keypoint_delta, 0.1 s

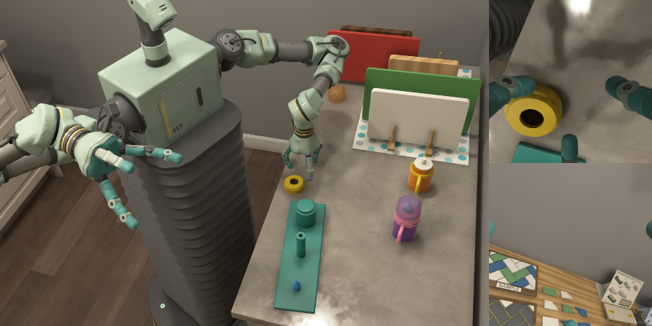R -233 662 616, 82 14 -56, -54 -12 -83, 142, tips 0 -82 147, 71 41 147, -71 41 147. L 84 1211 1155, 0 100 -1, 73 0 68, 73, tips 0 44 147, 39 -22 147, -38 -23 147. Base. Camera 1259, -6 71 70, 100 9 0

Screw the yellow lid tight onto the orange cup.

R500500500 L496482495505500505496500497t500504499i503498500m497498500 B500500500
